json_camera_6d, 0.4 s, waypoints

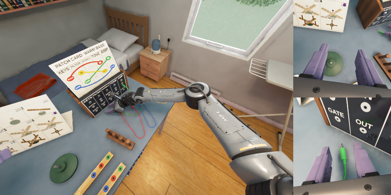R -262 82 724, -82 36 45, -4 -81 59, 40. L -432 173 285, -24 -3 97, 92 -31 22, 50. Base. Camera 688, 0 -59 -81
{"right": {"position": [-0.262, 0.082, 0.724], "rotation": [-0.573, -0.464, -0.676, -0.036, -0.810, 0.586], "gripper": 0.040}, "left": {"position": [-0.432, 0.173, 0.285], "rotation": [-0.294, -0.950, -0.101, 0.925, -0.310, 0.220], "gripper": 0.050}, "base": [0.000, 0.000, 0.000]}

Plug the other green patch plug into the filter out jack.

{"right": {"position": [-0.277, 0.107, 0.752], "rotation": [-0.573, -0.447, -0.687, -0.081, -0.803, 0.590], "gripper": 0.022}, "left": {"position": [-0.432, 0.173, 0.285], "rotation": [-0.294, -0.950, -0.101, 0.925, -0.310, 0.220], "gripper": 0.050}, "base": [0.000, 0.000, 0.000]}
